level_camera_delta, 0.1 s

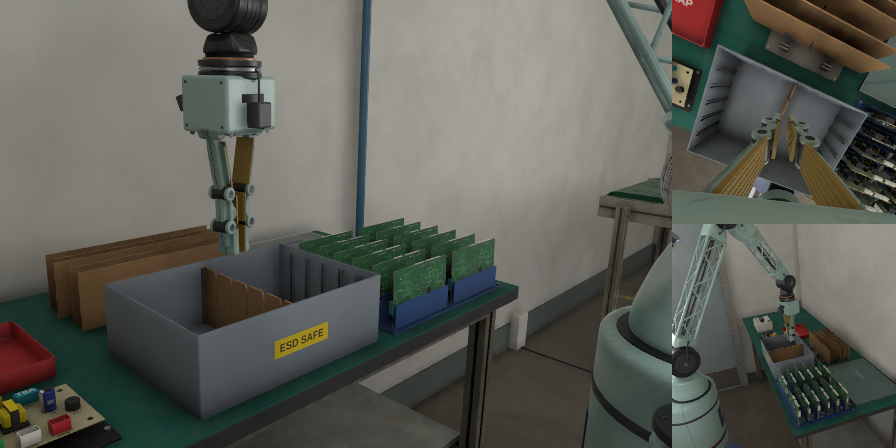R -151 243 877, 0 100 0, 47 0 88, 12. Base. Camera 1160, 1 24 97, 100 -2 0

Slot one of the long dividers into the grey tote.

R486500519500481500500 B500500500
